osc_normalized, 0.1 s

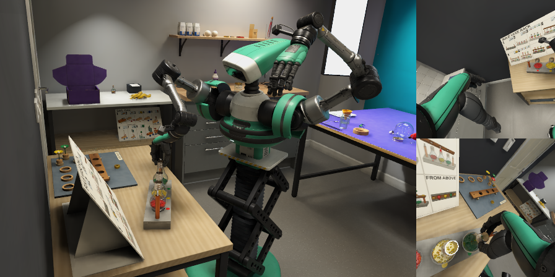R 476 -108 146, 0 -1 -100, 3 -100 1, 19, tips 15 29 124, 24 64 125, 7 63 125, -11 43 56, -22 42 51. L 370 304 485, 0 0 -100, -100 0 0, 96, tips 15 12 123, 21 -106 124, 4 -106 125, -13 -107 122, -28 -104 102. Base. Camera 1293 763 656, -74 -59 -32, -63 77 5

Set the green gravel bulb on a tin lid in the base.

[-0.003, -0.004, -0.024, 0.003, 0.007, 0.000, 0.91, 0.000, 0.000, 0.000, 0.000, 0.000, 0.000, 0.000, 0.000, 0.000, 0.000, 0.000, 0.000, 0.000, 0.000, 0.000, 0.000, 0.000, 0.000, 0.000, 0.000, 0.000, -1.00, 0.000, 0.000, 0.000, 0.000, 0.000, 0.000, 0.000, 0.000, 0.000, 0.000, 0.000, 0.000, 0.000, 0.000, 0.000, 0.000, 0.000, 0.000]
